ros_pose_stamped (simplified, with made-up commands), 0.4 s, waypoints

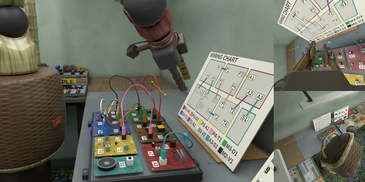R 671 -62 1023, 24 70 -67, 20 -71 -67, 24. Base. Camera 711 -701 1160, -25 93 -26, 96 26 1
pose: {position: {x: 0.6713, y: -0.0616, z: 1.0232}, orientation: {x: -0.913, y: -0.045, z: -0.150, w: 0.377}}
gripper: {position: 0.0239}
base: {forward: 0.0000, left: 0.0000, turn_left: 0.000}

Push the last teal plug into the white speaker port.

pose: {position: {x: 0.6809, y: -0.0432, z: 0.9807}, orientation: {x: -0.878, y: -0.312, z: -0.178, w: 0.317}}
